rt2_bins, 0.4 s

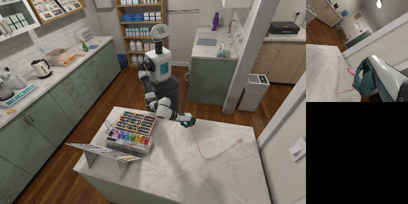R 656 -181 1120, 47 25 -84, 30 85 43, 0, tips 17 37 107, 19 53 109, 7 45 62, -10 43 56, -22 42 50. Base. Camera 1072 -628 1898, -67 31 -68, 50 86 -9

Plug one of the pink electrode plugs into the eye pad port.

0 131 131 127 128 128 128 255 128 128 128 128 128 128 128 128 128 128 128 128 128 128 128 118 119 123
